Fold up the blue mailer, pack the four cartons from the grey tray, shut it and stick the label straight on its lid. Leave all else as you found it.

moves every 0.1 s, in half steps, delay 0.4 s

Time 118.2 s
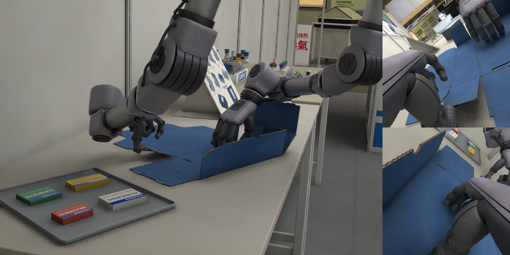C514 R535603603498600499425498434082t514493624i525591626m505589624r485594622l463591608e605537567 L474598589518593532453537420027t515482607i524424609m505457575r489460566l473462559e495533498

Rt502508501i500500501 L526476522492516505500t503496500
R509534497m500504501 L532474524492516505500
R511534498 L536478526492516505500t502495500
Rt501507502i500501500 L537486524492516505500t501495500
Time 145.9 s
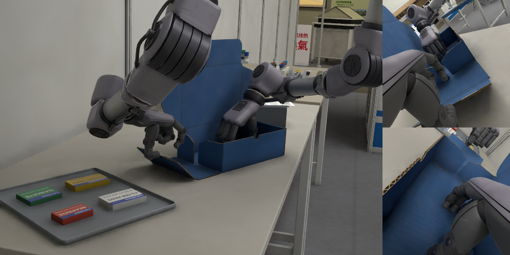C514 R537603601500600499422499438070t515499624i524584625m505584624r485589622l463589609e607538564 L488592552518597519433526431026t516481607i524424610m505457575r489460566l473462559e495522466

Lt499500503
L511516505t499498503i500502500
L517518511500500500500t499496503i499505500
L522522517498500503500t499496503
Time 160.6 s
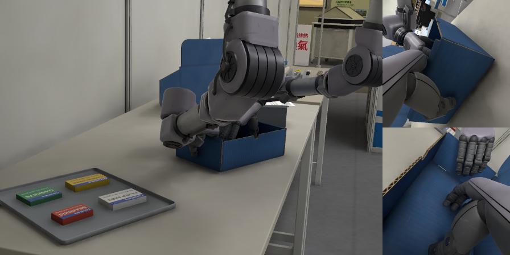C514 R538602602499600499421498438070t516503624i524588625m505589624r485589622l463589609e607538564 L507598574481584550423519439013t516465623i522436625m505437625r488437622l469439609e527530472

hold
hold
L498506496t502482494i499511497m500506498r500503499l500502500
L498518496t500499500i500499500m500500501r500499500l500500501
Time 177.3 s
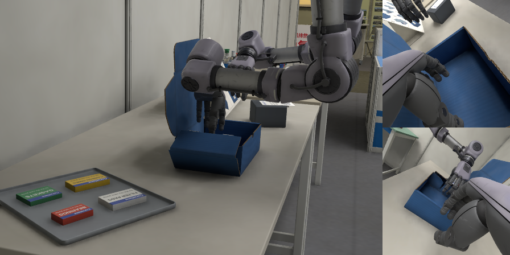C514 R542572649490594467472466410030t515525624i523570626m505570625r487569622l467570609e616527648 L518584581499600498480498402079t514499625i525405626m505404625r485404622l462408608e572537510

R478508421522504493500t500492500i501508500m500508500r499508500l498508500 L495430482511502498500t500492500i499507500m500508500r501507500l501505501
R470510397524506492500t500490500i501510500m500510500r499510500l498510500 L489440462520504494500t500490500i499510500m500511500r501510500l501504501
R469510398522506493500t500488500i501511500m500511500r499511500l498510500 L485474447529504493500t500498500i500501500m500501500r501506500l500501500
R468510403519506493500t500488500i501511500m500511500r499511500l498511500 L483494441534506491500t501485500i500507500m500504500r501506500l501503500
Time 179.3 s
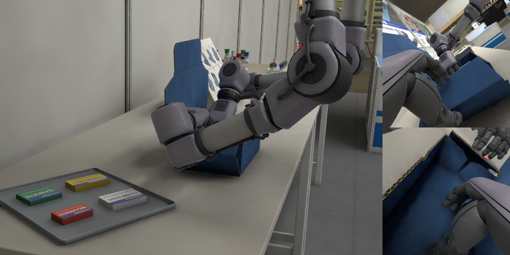C514 R526602599500600500462500407071t517503624i524590625m505589625r485589622l463589609e605538601 L510585552515581556478559422058t515490625i524417625m505417625r486417622l464416609e557531474

Rt496503501m500501502 L509504527473500509500t501498500
Ri500499500 L505502515483500503500
Rt496504501 L501500506494500501500
Rt495504501 Lt500497500
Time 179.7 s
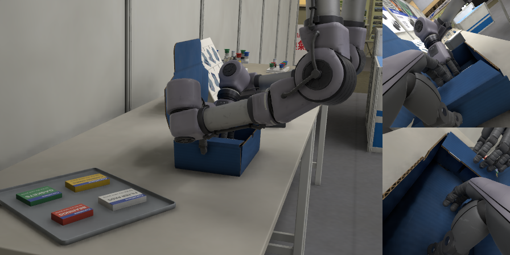C514 R526603599500600499462499407071t517503624i524590625m505589624r485589622l463589609e605538601 L513586563509593536475537411059t515491625i524417625m505417625r486417622l464417609e561534481

Ri500499500
R505528503501500498500 Lt500497499
Rt494505500
Rt497504500i500498500m500500501 L500504500497500505500t500500499i500503500m500503500r500503500l501503500
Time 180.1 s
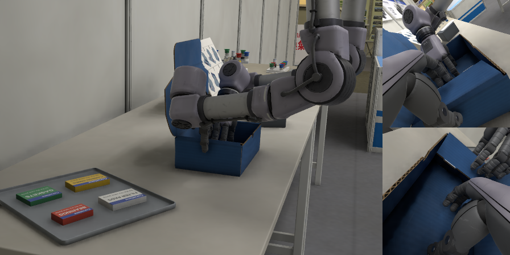C514 R526602599500600500462500407071t517503624i524589625m505589625r485589622l463589609e605538601 L513587565507596526474527407059t515491625i524417625m505417625r486417622l464417609e563535485

Rt499508500i500495501m500498501 L497512501490498515500t500501500i500505500m500505500r500505500l501505500
Rt499514500i499493501m500497501 L497520501487498520500m500505500l501505500
Rt499513500 L501522498489498524500t500500501i500505500m500505500r500505500l501505500
Rt499511500i500494500 L503520495495498526500i500505500m500505500r500505500l501505500
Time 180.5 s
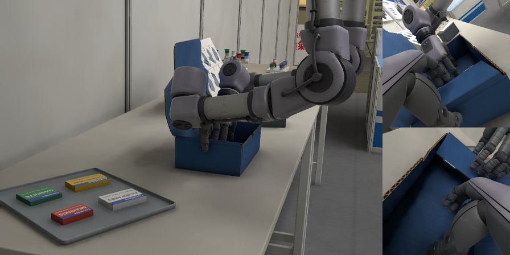C514 R526602599500600500462500408071t516503625i524589625m505589625r485589622l463589609e605538600 L514587565506596526474527407059t515490624i524417625m505417625r486417622l464417609e563535485

R506528502t499510500m500497500 L504520493497498527500i500500501m500505500r500505500l501505500
Rt499509500i500495500 L503520492500498529500i500501500m500501500r501506500l501505500
Rt499508500i500496500m500498500 L505516492506500528500t500492499i500504499m500501499
Rt498506501i500497501m500499501 L505514492510500525500
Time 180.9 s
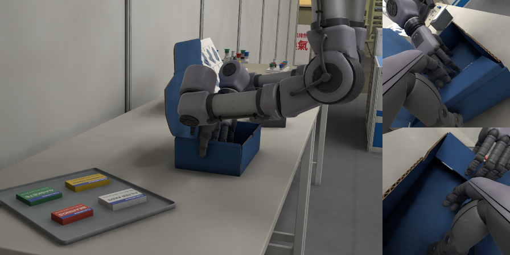C514 R526602599500600500462500407071t517503625i524589626m505589625r485589622l463589609e605538601 L513591565490598518472515405055t515493624i523423625m505423625r487423622l466423609e567534486

Rt498505501 L504516491512502522500t500491499i500505499m500502499r500502500l500502500
Ri500498500 L503516488512504518500t500494500i500505500m500503500r500503500l501503500
Rt498503500i500498500m500499501 L500514488515504514500i500505500m500504500r500503500
Rt498507500i500497500 L500512488515504510500t500496500i500505500m500504500r500504500l501503500
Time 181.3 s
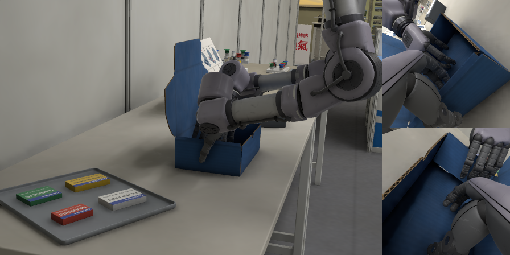C514 R526603599500600500462500407071t517503624i524589625m505589624r485589622l463589609e605538601 L513595564470593521470511405048t515488624i523424625m505426625r487429622l467429609e576532485

Rm500499501 L499510490511506505500t500495500i499506500m500504500r500504500l501504500
Rt498506501 L498508492507504504500t500493499i499507499m500504500r500504500l501504500
Rt498505501i500498501 L499506494t500492499i499507499m500504500r500503500l501504500
Rt498504500i500498500m500500501 L499504497500500500500t501492499i499507499m500505500r500504500l501504500
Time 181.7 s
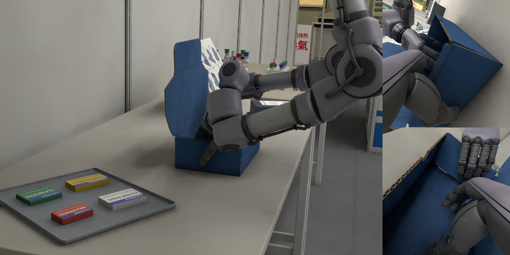C514 R526602599500600500462500407071t517503624i524589625m505589624r485589622l463589609e605538601 L513598562460586531466517408037t515481624i523428625m505429625r487432622l467431609e580531484

R506528502500500500500t498503500 Lt501492499i499507499m500505500r500504500
Rt498506500i500497500m500499501 Lt501492499i499507499m500505500r500504500l501503500
Rt498506501 L501496498t500491498i499508498m500505499r500504500l501504500
Rt498505501i500498501m500500501 Lt501489497i499507498m500505499r500504500l501504500
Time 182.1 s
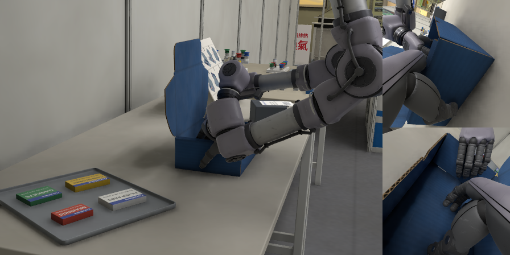C514 R526602599500600500462500407071t517503625i524589625m505589624r485589622l463589609e605538601 L513599561459584536463521409024t515473623i522434625m505434625r488436622l468436609e580530483

Rt498504501 L502494501t501487497i499507499m500505499r500504499l501504500
Ri500499500 Lt501486496m500504499r500504499
Ri500499500 Lt501484495i500505499m500504499r500504500
Rt499507500i500498500m500500501 Lt501482494i500505499m500504499r500504500l500502499
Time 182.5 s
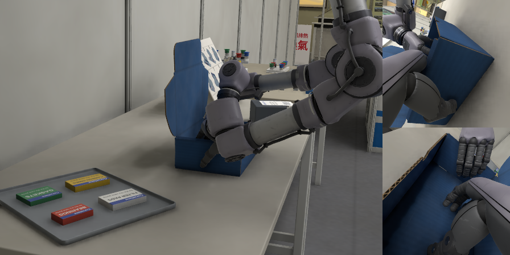C514 R526603599500600500462500407071t517502624i524589625m505589624r485589622l463589609e605538601 L512599561459584536463520409013t516469623i522441624m505440624r488441622l469440609e580530483

L501496503t501481494i500505499m500504500r500503499l500503499
Rt499506500 Lt501480493i500505499m500504500r500504498
Rt498505501i500499501 Lt502478492i500506498m500505499l500502500
Rt498504501 Lt502476491i499507498m500506498l499502500
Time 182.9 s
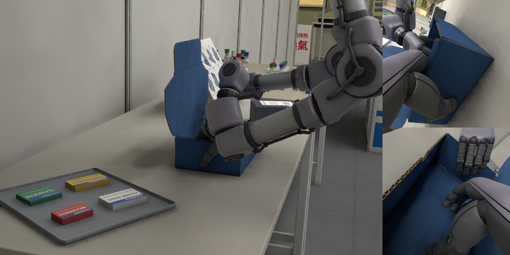C514 R526602599500600500462500407071t517502624i524589625m505588624r485589622l463589609e605538601 L512599560459584535463520409008t516468623i521445624m505444623r488444622l470442610e580530483

Rm500501501 Lt503474490i499508498m500506498l499502499
L501496503t503473489l500503499
Rt499508500i500498500m500500501 L499500502i499508497m500507497l499503499
Rt499510500i500496500m500499500 L496508499t502476490i500507497m500506497l499501500
Rt499511500 L496514499t502481493i500504498m500505498r500503499l499501500
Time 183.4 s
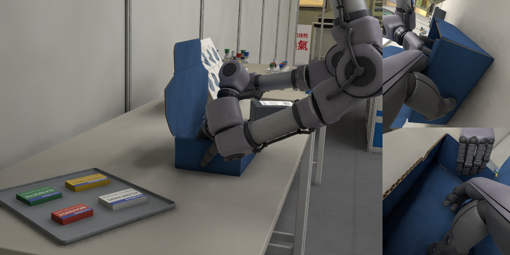C514 R526602599500600499462499407071t517502624i524588626m505588625r485589622l463589609e605538601 L512599560459584535463520409005t515467624i521448624m505447624r489445622l470443610e580530483

Rt499509500i500496500 L496522499t502485495i500503499m500504498l499502500
Rt498507501i500497501m500499501 L496526502t502488496i500502499r500503499l499503499
Rt498506501m500500501 L496530502t502491498i500506498m500504499l500502499
Rt498505501i500499501 L498532503t502492499i500506498r500503499
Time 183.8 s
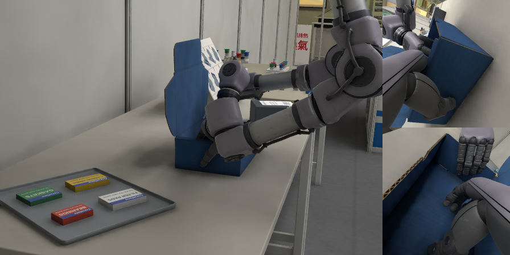C514 R526602599500600500462499408071t517503624i524589625m505589624r485589622l463589609e605538601 L512599560459584536463520409004t515466623i521447625m505446625r489445622l470442609e580530483

Rt498504500i500499500 L499534502t502492499i500505499l500501500
Rt498506501i500498500 L498534499t503492498m500503499
Rt499508501i500497500m500499501 Li500503499
Rt498507500i500498500 Lt503492498
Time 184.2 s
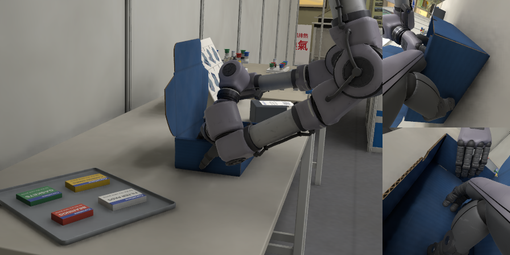C514 R526602599500600499462499408071t517502624i524589626m505588625r485589622l463589609e605538601 L512601560459584536463521409005t513466623i521447625m505446625r488444622l469441609e579531483

Rt498506500m500500501
Rt498507500 L498532499
Rt498506501
Rt498505501 Lt503493499m500502499
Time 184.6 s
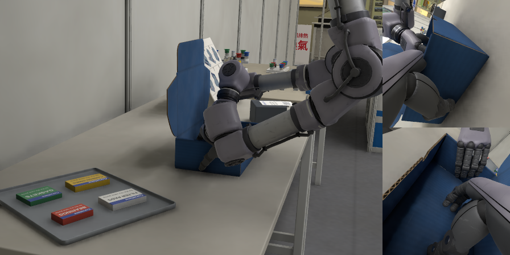C514 R526602599500600500462500407071t517502625i524589625m505588625r485589622l463589609e605538601 L512602560460585536464522409005t513467623i521447625m505446625r489445622l469441610e579531484

Ri500499501
Rt498504500i500499500 Li500503499
Rm500501501 Lt503493498
Rm500500501
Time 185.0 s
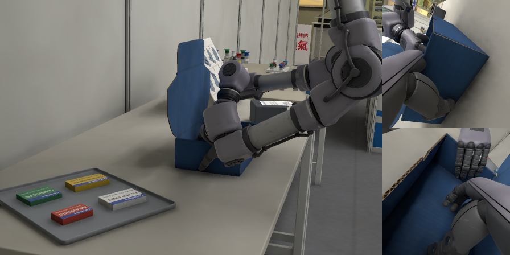C514 R526603599500600499462499407071t517502624i524589625m505588624r485589622l463589609e605538601 L512602560461585536464522409005t513467624i521447625m505446625r489445622l469441610e579531484

L497526501t502496499i500501499m500501499r500501500
Rm500501501 L498516499t500499500i500501500m500501500r500501500l500501500
L498506499t500501500i500499500m500499500r500499500l500499500
Rt498503501i500499501 L497496501
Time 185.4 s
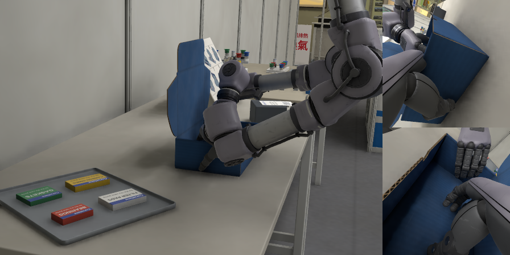C514 R526603599500600500462500407071t517502624i524589625m505588624r485589622l463589609e605538601 L512602560461585536464522409006t513467624i521447625m505446625r489445622l469441610e579531484

R507510504 L497480501498500499500t500501500i500499500m500499500r500499500l500498500
R506476506 L499460502492498490500t500501500i500499500m500499500r500498500
R506440506t499502500i500498500 L501450503486496481500t500504500i500496500m500495500r500496500l499495500
R502416508t500499500i500501500 L501450503482496476500t501508500i501489499m500489499r499490499l499493500
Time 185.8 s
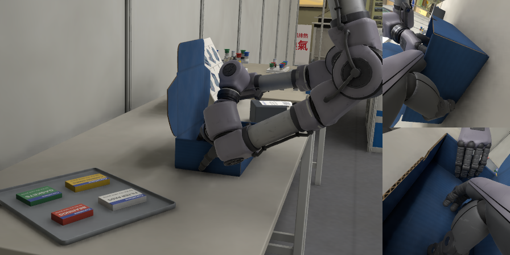C514 R526603599500600500462500408072t517502624i524589625m505589624r485589622l463589609e605538601 L512601560460585535464521409008t512468624i521446625m505445626r488444623l469441610e579531483

R502416516t500499500 L498452503482496476500t502510500i501486500m500487499r499489499l498493500
R505416522 L498454503482496476500t502511500i501485500m500486500r499488499l498491500
R507436522 L499456504482496476500t501511500i501487500m500488500r499489500l498490500
R505468510 L498456506482496476500t501511500i501488500m500488500r499488500l497488500
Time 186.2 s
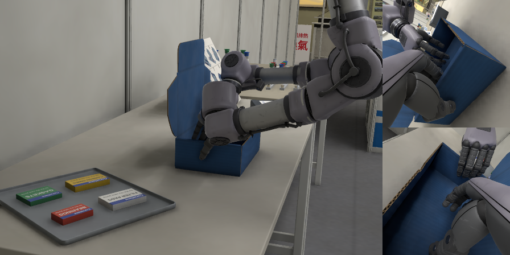C514 R527594600500600500462500407068t515505625i524588626m505589625r485589622l463589609e607538600 L512593560468591528467517407013t513471624i521443625m505442626r488441622l469437610e577531480

L498466503484496480500t500512500i501489500m500489500r499488500l498489500
L500484500t500512500i501489500m500489500r499488500l498488500
L500498500t500512500i501489500m500489500r499488500l498490499
Li501491500m500491500r499491500l498492498
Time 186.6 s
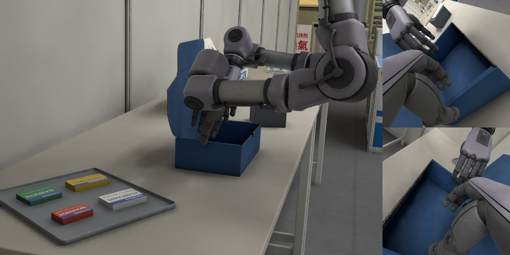C514 R528578604500600500462500407070t515504625i524589626m505589625r485589622l463589609e608538603 L513582561484598514473509404043t514484624i523426625m505425625r487426621l466426610e570532480

L500502500
Lt500501500
R507500522496498502500t500502500i500499500m500497500r500497500l501497500 Lt500498500
R522496562488494504500t500505500i500495500m500493500r501494500l501494500
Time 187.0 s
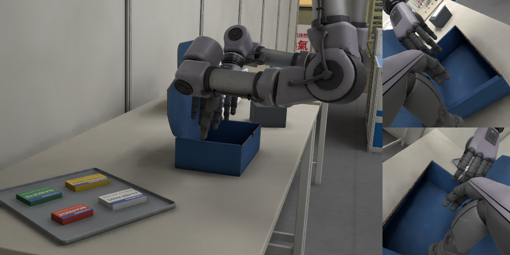C514 R528578604500600500462500407070t515504625i524589626m505589625r485589622l463589609e607538604 L513579561490599508474505403068t515496624i524413625m505413625r486413622l463412609e566533481

R535492597481492507500t500508500i499492500m500490500r501491500l502491500 L507502522498498496500
R540488607478492507500t500510500i499490500m500489500r501489500l502492499 L519500563494496491500
R538488606478492507500t500510500i499490500m500489500r501489500l502492499 L525510586490496489500
R537490608478492507500t500510500i499489500m500490500r501489500l502491500 L523528585490496489500
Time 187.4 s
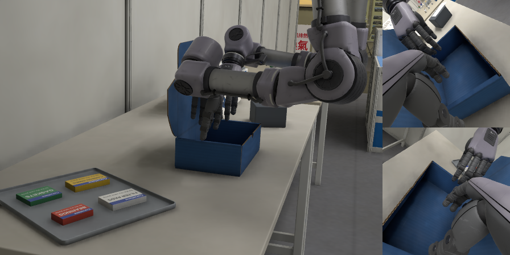C514 R529577607499600497463497407069t515505625i524589626m505588625r486588622l464587610e608538606 L513579560490599508474505403077t515500624i525408625m505408625r485408621l463411609e566533481

R535490604478496507500t500510500i499494500m500495500r500495500l501495500 L517552561494496491500
R534490601478498507500t500503500i499494500m500496500r500496500l501496500 L511578531
R527492582484500506500t500504500 L504590512
R513498539t500503499i500496499 L501578503
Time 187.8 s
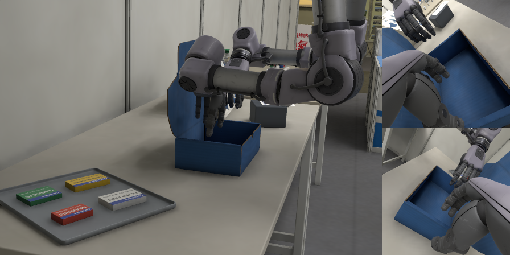C514 R536575627495598483469482407048t515514625i523579626m505576625r487577622l466577609e615534631 L516580571496600504477503403076t515499624i525408625m505408625r485408621l463411609e570536496

R503502507498500499500t500509498i500494498m500497499 L499562497
R498502496t500501500i500500499m500501500 L498546496
Ri500502500m500501500 L500528500
Ri500503501 L502526497
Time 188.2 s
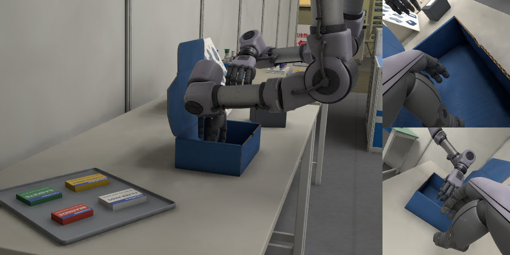C514 R543572648489594468472466410033t515522625i523570626m505570625r487570622l467571609e617527647 L519595581500600501478501402076t515499624i525408625m505408625r485408621l463411609e571537508

hold
Lt497496501
Lt497495501i500499501m500498502
R484500502496502499500
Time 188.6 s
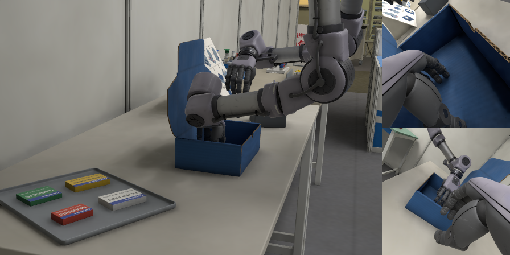C514 R543572649490594467472465410028t515526624i522568625m505569625r487570622l467570609e617527648 L519603581499600501479501402078t517501624i525408625m505409624r485408621l463411609e570537509

R452504507486508500500 Lt497494501m500497502
R427504509477512502500 Lt496494501
R417504510475512502500 Lt496493501
R417506510477512502500 Li500498499m500496501
R417506510477512502500 Lt498494501i500498500m500499501
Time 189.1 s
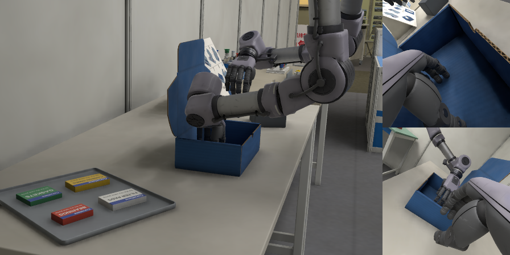C514 R542572649490594467472465411030t515524625i522569625m505570625r487570622l467570609e615527648 L519603581500600501479501402078t517502624i525409625m505409625r485408621l463411609e570537509

R427504495480512501500 Lt499490501i500502500m500501500
R443502467488508500500 Lt499485501i500506501m500503501
R479502452494504501500 Lt499481500i500507500m500503500
R531500460498504503500
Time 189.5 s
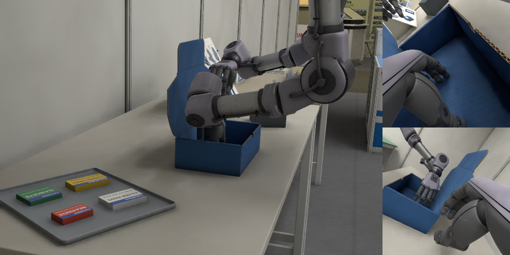C514 R524573650485585450465448422030t515524625i522569625m505570625r487570622l467570609e595526649 L519603581499600501479501402077t516501625i525409626m505409625r485408621l463411609e570537509

R568500466501510506500
R573498454502520508500 Lt498485501m500502501
R560496441498528511500 Lt498487501i500504501m500501501
R544496433492530512500 Lt498490501i500503501m500500501
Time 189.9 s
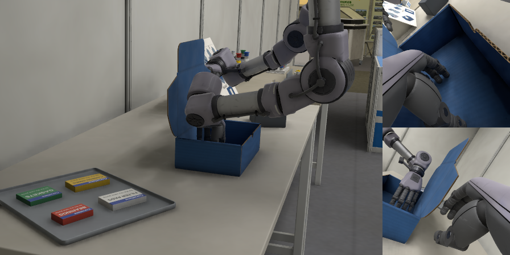C514 R512574646482580442461440430030t515524625i522569625m505570625r487570622l467570609e585525646 L519603581500600501479501402078t517501625i525407626m505409625r485408621l463411609e570537509

R529496430488532514500i500504501 L504526493t498492501i500502501m500499501
R514494428486532515500 Lt498493501i500501500
R507498423482526512500i500505501 Lt498494501
R505504420482516510500i500505501
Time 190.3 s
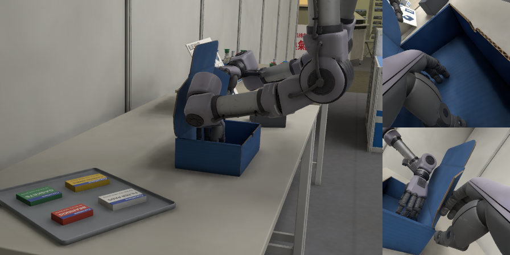C514 R524573635469578446455438436029t515524625i522566625m505570625r487570622l467570609e610533636 L518603581500600501479501402077t517501624i525409625m505410624r485408621l463411609e569537509

R499506421483508503500i500501500 Lt498494501i500499500m500498501
R486504424486504496500i500499500m500502501 Lt498495500
R464500438488502490500
R438498464491500485500
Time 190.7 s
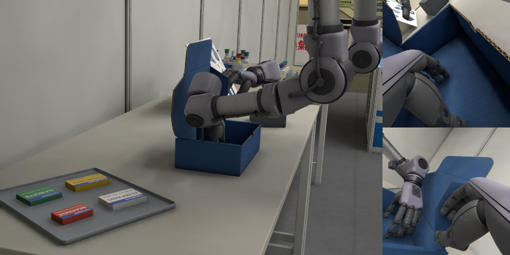C514 R528572620450569448448428454029t515524625i522570626m505568625r487570622l467570609e625535620 L518603581500600501479501402077t517502624i524409626m505410625r485408621l463411609e569537509

R438496486495498485500
R464496496m500499500 Lt498496501
Rl500502500
Rl499503500
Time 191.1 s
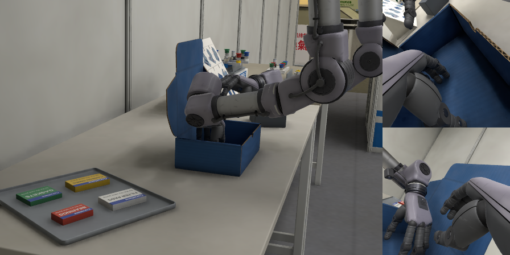C514 R524572604449564443445425464031t515524625i523570626m505570625r487569622l467569609e624537606 L518603581499600501479501402077t517501624i525409626m505410625r485408621l463411609e569537509

hold
Rl499503501
hold
Rl499504501
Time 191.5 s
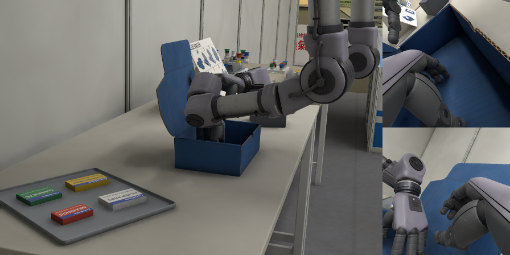C514 R516572602454566441440428465030t515524625i523570626m505569626r487569622l467569609e616538605 L518603581499600501479501402077t517502624i525409626m505410625r485408621l463411609e570537509

hold
Rl499504500
hold
hold
hold
hold
Rl499503499
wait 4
Rl500502501
hold
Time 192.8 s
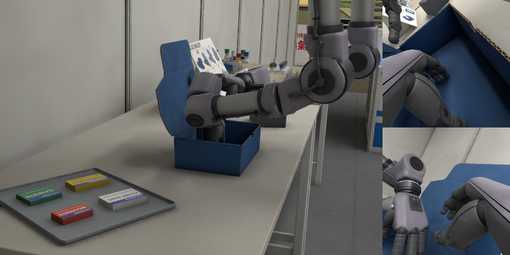C514 R516572602454566441440428465030t515524625i523570626m505569626r487569622l467571609e617538605 L518603581499600501479501402077t517502624i525409626m505410625r485408621l463411609e569537509

hold
Rl500502500
hold
hold
hold
Rl500501500
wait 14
Rl500500501
hold
hold
Rl500501500
Rl500502500
hold
Rl500501499
hold
hold
hold
hold
hold
hold
hold
hold
hold
R516502501501500503500
R551504507502500511500
R568504523506500516500l500501501
R555502548510500514500
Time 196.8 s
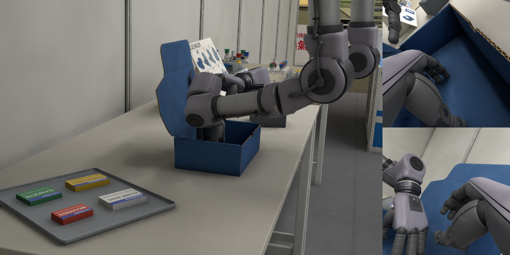C514 R516572602454566441440428465030t515524625i523570626m505569626r487569622l467570609e616538605 L518603581499600501479501402077t517502624i525409626m505410625r485408621l463411609e570537509

R527500568512498508500
R507496576513494502500l500499500
R498494580515490495500
R501498579515484491500
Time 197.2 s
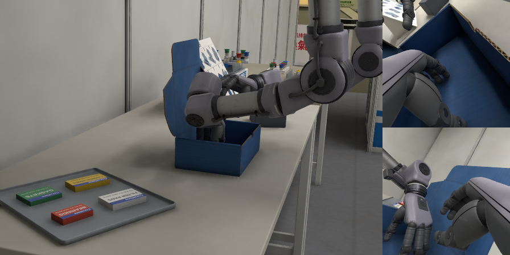C514 R526572606448564444446424463030t515524625i523570626m505569626r487569622l467571610e624537607 L518603581499600501479501402077t517501624i525409626m505410625r485408621l463411609e569537509

R516504570513486487500
R540502555509496489500
R563498527507506493500
R575494492510512492500m500501500
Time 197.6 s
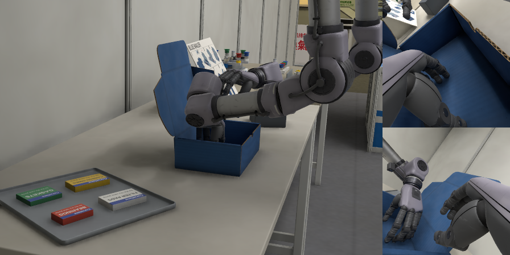C514 R528571620450569447449427454031t515524625i523570626m505570626r487569622l467571610e626535620 L518603581499600501479501402077t517501624i525409626m505410625r485408621l463411609e570537509

R577490469512514489500
R580488462512514489500
R582490463512514489500
R580490462514514490500
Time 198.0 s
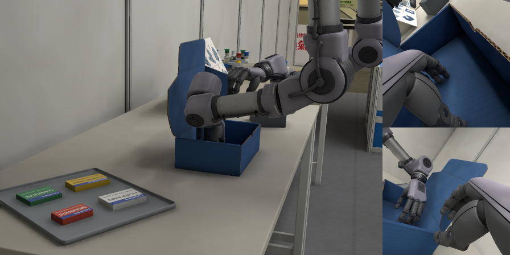C514 R538572632457577452446436446030t515524625i523570626m505569626r487569622l467571610e631531631 L518603581499600501479501402077t518502624i525409626m505410625r485408621l463411609e570537509

R563492470510512492500
R531496485
hold
hold
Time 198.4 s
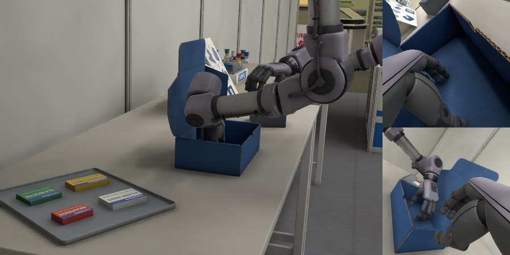C514 R554570625459584464436445446030t515524625i523570626m505569626r487569622l467571610e655520629 L518603581499600501479501402077t517502624i525409626m505410625r485408621l463411609e569537509

hold
L505514492t498497500i500499500m500497500r500499500
L505498492t498499500i500497500m500495500r500497500l499495498
L507458493501506498500t498503500i501495500m500493501r500494500l499493497
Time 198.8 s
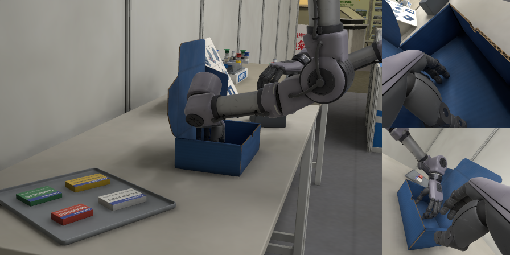C514 R562568622460587470431450448030t515524625i523570626m505569626r487569622l467571610e665512628 L518603581499600501479501402077t517502624i525409626m505410625r485408621l463411609e570537509

L503414495503508499500t499506500i501494500m500494501r499494500
L495400485500506500500m500496500l499495498
L491406466500506500500
L482436436
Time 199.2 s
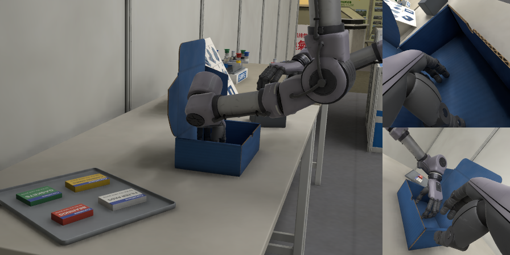C514 R562569622460587469431450448030t515524625i523570626m505569626r487569622l467571610e665513628 L519601580500600501478501402078t516500624i525407626m505407625r485406622l463409608e570537508

L473470410
L467488397498502499500
L466496394l500499500
L467500397
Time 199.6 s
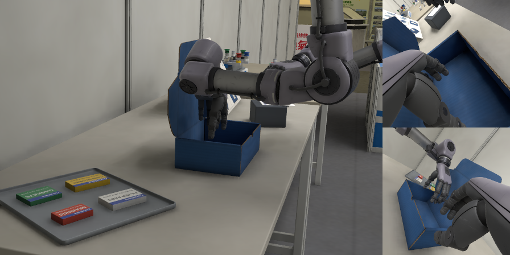C514 R562568622460587469431450448030t515524625i523570626m505569626r487569622l467571610e665512628 L518583577499600502474501403089t515505624i525401626m505402625r485401622l462405607e571537504

L469502398
L464502398500496500500
L458502403501490498500
L451504418499480497500
